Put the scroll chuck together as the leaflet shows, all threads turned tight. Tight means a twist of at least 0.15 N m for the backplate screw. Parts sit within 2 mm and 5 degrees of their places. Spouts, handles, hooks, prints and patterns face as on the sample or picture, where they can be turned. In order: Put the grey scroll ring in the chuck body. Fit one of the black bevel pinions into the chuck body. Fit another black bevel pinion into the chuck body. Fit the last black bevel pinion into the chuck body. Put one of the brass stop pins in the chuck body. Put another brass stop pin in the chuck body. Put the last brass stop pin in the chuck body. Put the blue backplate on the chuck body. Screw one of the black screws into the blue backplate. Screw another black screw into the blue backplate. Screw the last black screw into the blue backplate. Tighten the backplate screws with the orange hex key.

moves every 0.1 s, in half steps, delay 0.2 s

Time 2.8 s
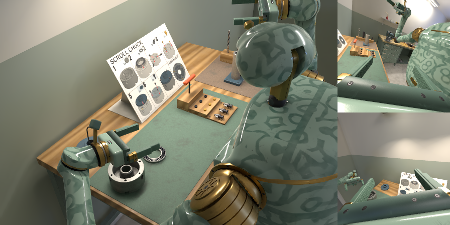C538 R550595504401506510509482598110e623661506 L481657426584507554555487417110e459672330

hold
L505508491497500494500
L514522479495502486500
L526540459490504477500
R502498498 L537556440487506465500
L542564430484506459500
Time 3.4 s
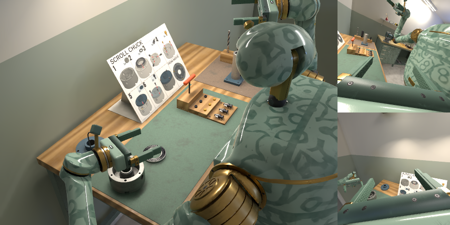C538 R550595504401506510509482598110e623661506 L483661424584502554553481417110e461673328

L541562428484506459500
L536548438487506467500
L528534453490506475500
L517520472495504486500
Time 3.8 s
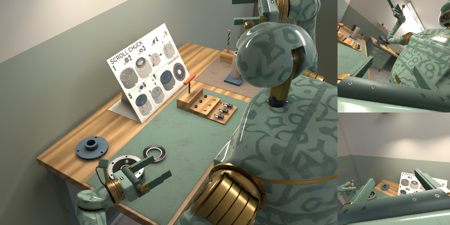C538 R550595504401506510509482598110e623661506 L492674409584484551542459419110e470680315

L507508489497502494500
hold
hold
hold
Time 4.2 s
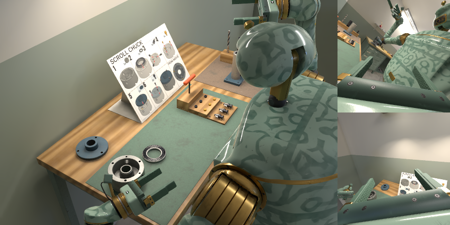C538 R550595504401506510509482598110e623661506 L495677405583478550536452420110e475681310

R500500498
R495498494500496502500
R489498489502492502500
R482496482502486504500
R477494472503480506500e494504501
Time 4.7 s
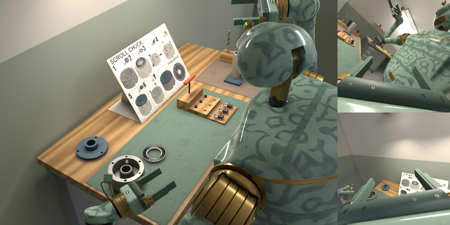C538 R549595503400505508507482598110e623662506 L495677405584478550536452420110e474681310

R473492464503474510500e492506501
R468490457501468512500e488506503
R465484451498462516500e484508503
R467478447494460521500e484508501
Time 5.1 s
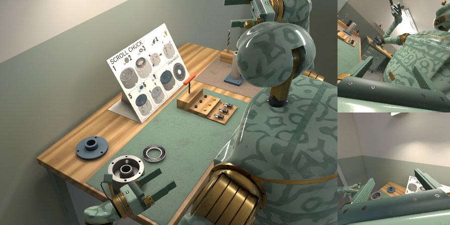C538 R544594497400501492492480598110e621662506 L495677405584478550536452420110e474681310

R471474444490458525500e478512502
R473468446484458528500e474512504
R474462454475458530500e472512505
R477456464467460531500e470514503
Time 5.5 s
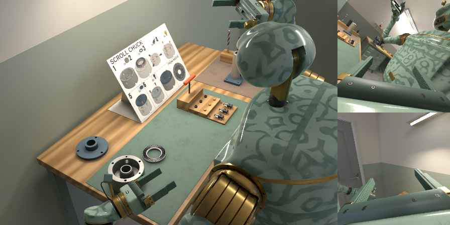C538 R537589486408485464467482593110e618663507 L495677405584478550536452420110e474681310

R476454480459464530500e468514503
R468458501448470527500e466514501
R456466522440476522500e466516501
R440480542433484512500e464514501
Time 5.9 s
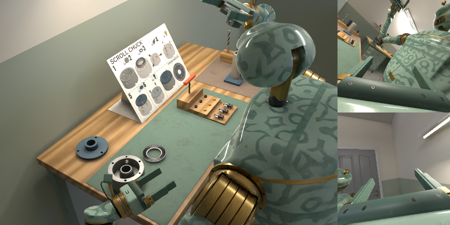C538 R531580480427455449445496583110e612665508 L495677405584478550536452420110e474681310

R421502558428492501500e466514501
R404532567427502489500e468512499
R390562569431512476500e472510499
R388590565441520465500e476506500
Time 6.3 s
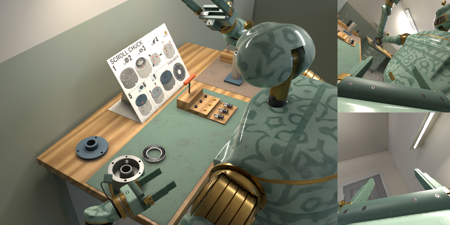C538 R517578489434431471437531571110e604668508 L495677405584478550536452420110e474681310

R393618558452526454500e482504500
R408636551463532447500e486502499
R425650541476534438500e490500501
R447658533486534433500e494498503
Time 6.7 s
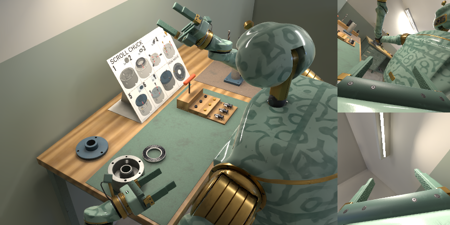C538 R494598502416446508460571558110e598670508 L494677405584478550536452420110e474681310

R468662523495532430500e494498503
R485660515503526427500e494498501
R501656506507520425500e492500501
R514648499509512423500e490500501
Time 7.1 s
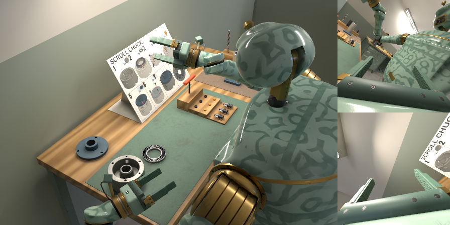C538 R484632508406491532512582556110e597671508 L494677405584478550536452420110e474681310

R525640490511504423500e486502499
R533628483511496425500e484502499
R538614476511488429500e482502500
R540598472512482433500e480504498
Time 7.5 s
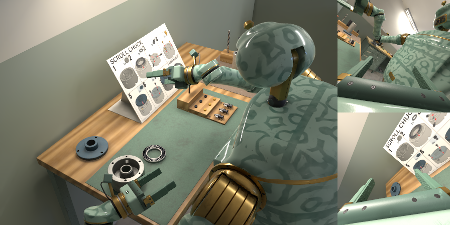C538 R487663507417538540555559559110e595671507 L494677405584478550536452420110e474681310

R539582470510478439500e480504498
R535564471507474445500e480502498
R531552471506474453500e482502498
R528540475504476461500e484502498
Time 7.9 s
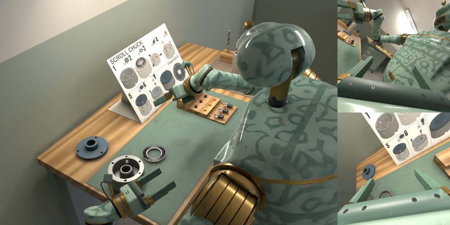C538 R495682502437569535566524572110e592672507 L494677405584478550536452420110e474681310

R524530480503478468500e488502499
R520522482502480476500e488502497
R515516487502486482500e492502499
R509510491501490488500e494500501
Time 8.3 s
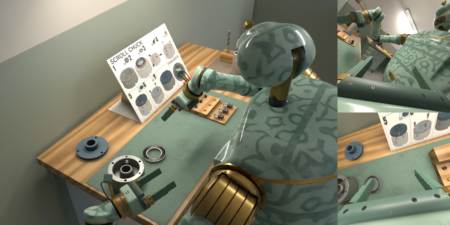C538 R500690497452583527555505583110e589673506 L494677405584478550536452420110e474681310

hold
R502500500500498498500
hold
R502500500
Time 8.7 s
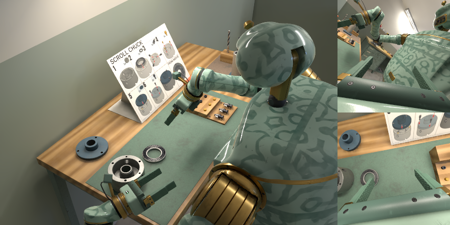C538 R502692495457587525550500587110e587673506 L494677405584478550536452420110e474681310

hold
B500501503
B498505516
B496511534
B495516549
B494518555
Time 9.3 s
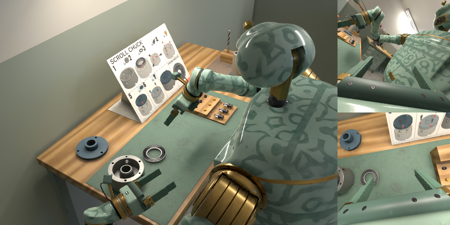C538 R500693494456587524549500587110e585673506 L494677403583478552537452421110e475681307

B495516550
B496511536
B498505517
hold
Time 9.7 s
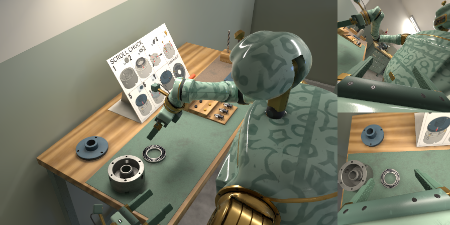C538 R482692474453587518535500594110e565673500 L490677384574478563548452427110e486681287

hold
hold
hold
hold
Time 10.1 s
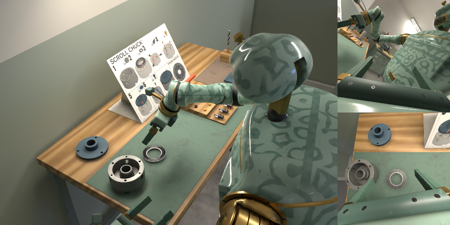C538 R480692471453587516533500595110e561673498 L490677381572478566551452428110e488681283

hold
R502524498
R502550496
R502570496
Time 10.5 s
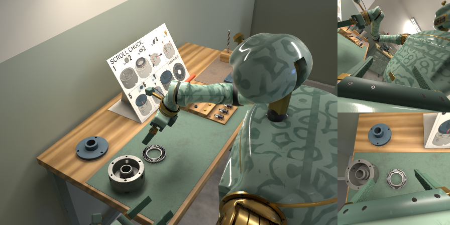C538 R480692471453587516533500595110e561673498 L490677381572478565551452428110e488681283

R504574496
R504558496500502502500
R502530498
R500510498500500500500
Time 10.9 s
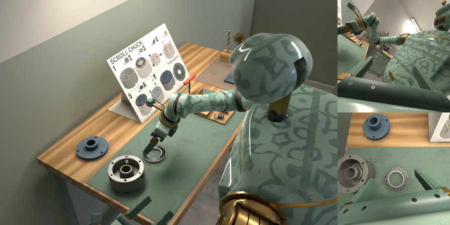C538 R480706470453587516533500595110e566678495 L490677381572478565551452428110e488681284

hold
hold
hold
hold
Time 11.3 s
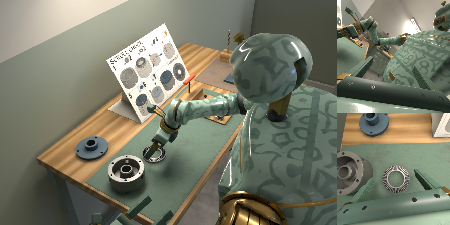C538 R480710470453587517533500594110e568680494 L490677381572478565551452428110e488681283

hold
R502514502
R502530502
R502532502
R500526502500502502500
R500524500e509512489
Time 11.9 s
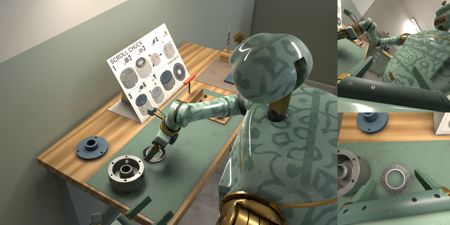C538 R480714470453587517533500594110e569680494 L490677381572478565551452428110e488681284

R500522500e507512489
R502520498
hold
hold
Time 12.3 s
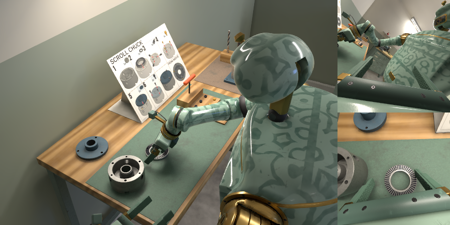C538 R480716471452585519534498594110e570682492 L490677380572478565551452428110e488680284

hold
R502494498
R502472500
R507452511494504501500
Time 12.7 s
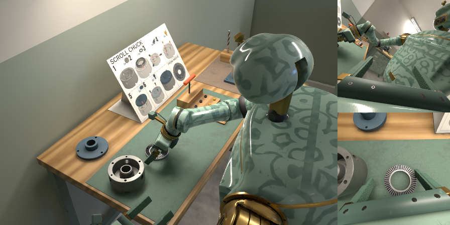C538 R480717471452585520534497594110e570683492 L490677380572478565551452428110e488681284

R518452518496508500500
R516478517
R507504511498504500500
hold
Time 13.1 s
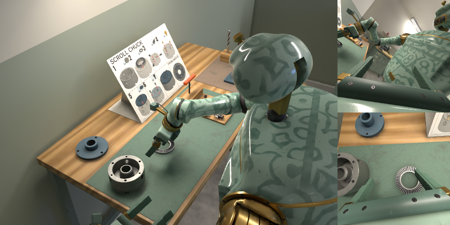C538 R482708473453586519537500593110e570679495 L490677380572478565551452428110e488681284

R500504500
hold
hold
hold
R509506509500490500500
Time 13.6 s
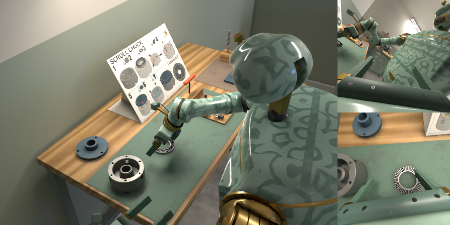C538 R483710474453586519538500593110e571679496 L490677381572478565551452428110e488681283

R518512518500480498500
R525516528500472498500
R525518528498470500500
R520520522498476502500
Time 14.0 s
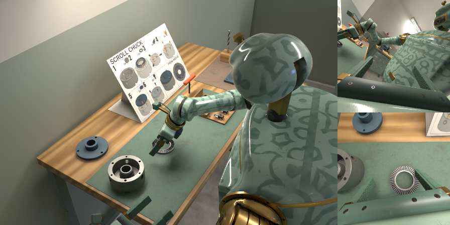C538 R485712476452587514529500596110e575676498 L490677381572478565551452428110e488681284

R513522515500484502500e530490503
R507524507500492500500e516504497
R502524502500496500500
R500514500
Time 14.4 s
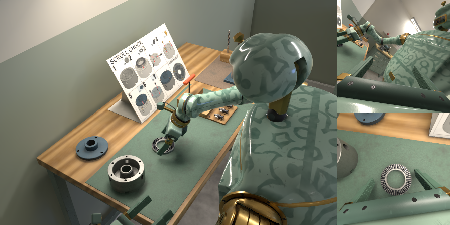C538 R488716481450586506514501599110e584671501 L490677381572478565551452428110e488681283

hold
R502500500
hold
R502500500500500500460
R500500500500500500460
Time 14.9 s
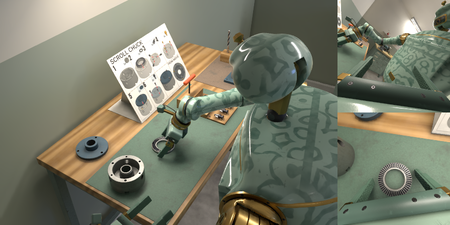C538 R488719481450586506513501599110e585672500 L490677381572478565551452428110e488681284

R500498500500500500460
hold
R502500500500500500460
R500500500500500500490
R500500500500500500490
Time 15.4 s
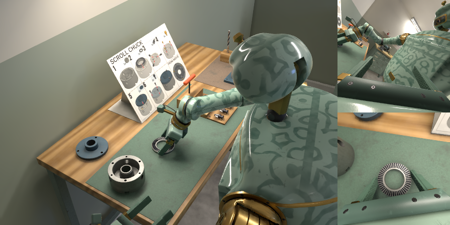C538 R488719481450586506513500599089e585672501 L490677381572478565551452428110e488681284

R500500500500500500490
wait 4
R500490500
R500476500
R500450500
R498428496
R486412481
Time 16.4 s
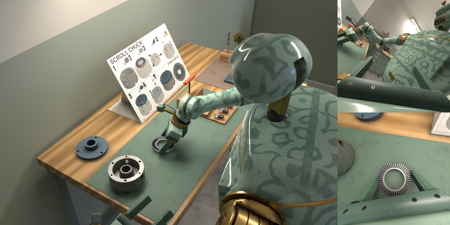C538 R488717481450587506513500599090e584671501 L490677381572478565551452428110e488681284

R470414461
R450442436
R436472420e394542464
R430488412
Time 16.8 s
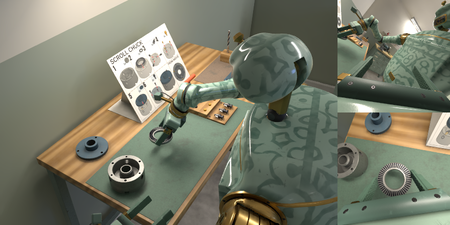C538 R486702477450587506513500599090e578668504 L490677381572478565551452428110e488681284

R429492410500500500500
R431492410
R434494412
R438498417500500502500e422514435
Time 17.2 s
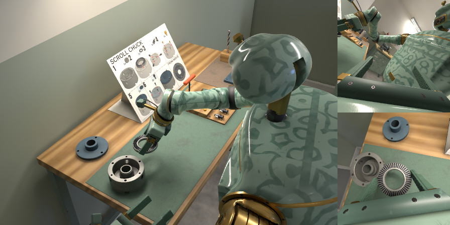C538 R472698460451587506513500599090e555675494 L490677381572478565550452428110e488681283

R447504429
R470512457
R491516485
R502510500
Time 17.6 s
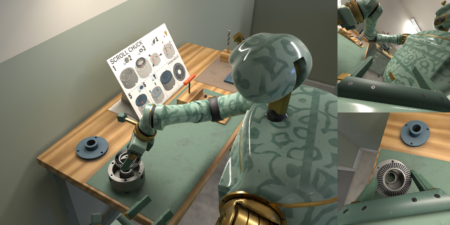C538 R458699443451587507513500599090e538678481 L490677381572478565551452428110e488680284

R504502502500500500500
hold
hold
hold
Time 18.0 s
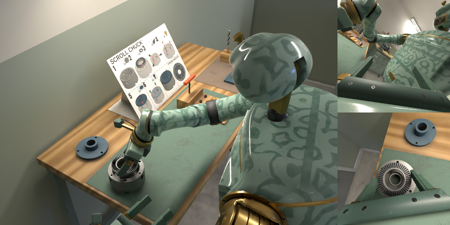C538 R457701441451587506513500599090e537679479 L490677381572478565551452428110e488681284

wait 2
R502502500500500502500
R504508502
R504510502500500502500
R504508502
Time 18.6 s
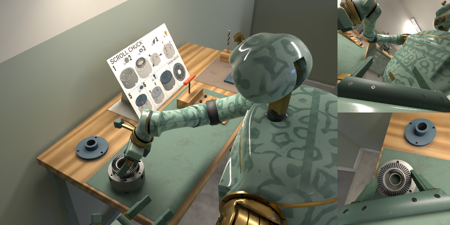C538 R457702441450587506513500599090e537679479 L490677381572478565551452428110e488681284

R502506500
R502504500
R502502498
R502500500500500500511
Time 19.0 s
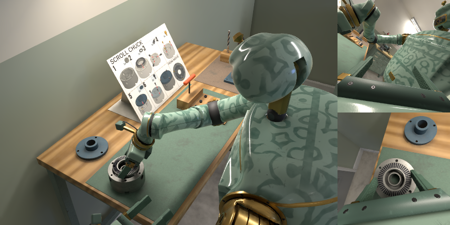C538 R457704441450586507513500599090e539680480 L490677381572478565551452428110e488681284

hold
hold
R500500498
hold
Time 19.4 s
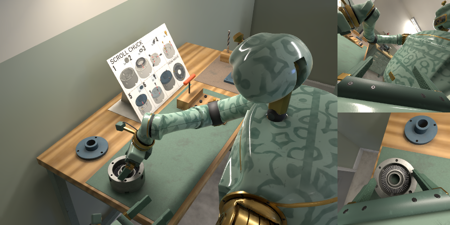C538 R458705441450586507513500599101e539680480 L490677381572478565551452428110e488681284

hold
hold
hold
R502478502
R509462505500500500460
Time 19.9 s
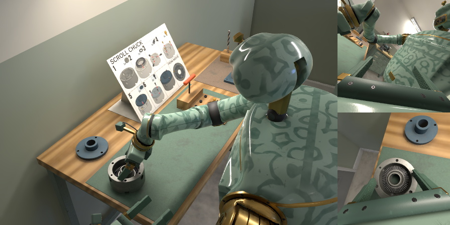C538 R457705441450586507513500599101e539680480 L490677381572478565551452428110e488681284

R535468527498504496460
R563488552495508490460e546494544
R581500567493510487470
R585504570493510487500
